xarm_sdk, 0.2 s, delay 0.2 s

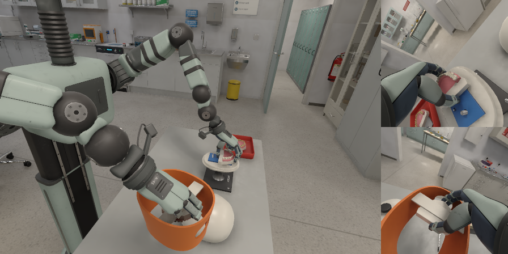R 543 -164 1101, 8 42 -91, 98 -20 0, 54, tips 12 6 105, 20 74 105, 5 71 105, -8 37 47. L 558 225 968, 0 0 -100, -99 -15 0, 54, tips 12 -6 105, 20 -72 105, 5 -73 105, -8 -36 47. Base. Camera 665 -438 1448, -33 82 -47, 92 40 4
right.set_servo_cartesian([543.3, -163.5, 1100.8, 179.9, -25.2, 78.7])
right.set_gripper_position(571)
right.move_thumb(12.3, 5.8, 104.6)
right.move_index(20.0, 73.7, 105.2)
right.move_middle(4.9, 71.4, 104.9)
right.move_ring(-8.3, 36.5, 47.1)
left.set_servo_cartesian([558.1, 225.4, 968.1, 180.0, 0.2, -81.7])
left.set_gripper_position(570)
left.move_thumb(12.3, -5.9, 104.6)
left.move_index(20.4, -72.0, 105.1)
left.move_middle(4.7, -73.0, 105.0)
left.move_ring(-8.4, -35.6, 47.3)
base.move(0.0, 0.0, 0.0)

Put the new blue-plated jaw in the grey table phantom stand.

right.set_servo_cartesian([542.9, -163.8, 1101.6, 180.0, -25.2, 78.7])
right.set_gripper_position(411)
right.move_thumb(14.9, 33.9, 99.6)
right.move_index(18.5, 59.1, 104.2)
right.move_middle(4.8, 57.9, 102.2)
right.move_ring(-8.2, 36.6, 47.2)
left.set_servo_cartesian([558.2, 226.0, 969.7, 180.0, 0.2, -81.7])
left.set_gripper_position(590)
left.move_thumb(12.8, -5.3, 104.6)
left.move_index(20.4, -73.0, 105.1)
left.move_middle(4.8, -74.2, 105.1)
left.move_ring(-8.4, -35.6, 47.2)
base.move(-0.1, 0.0, 0.0)
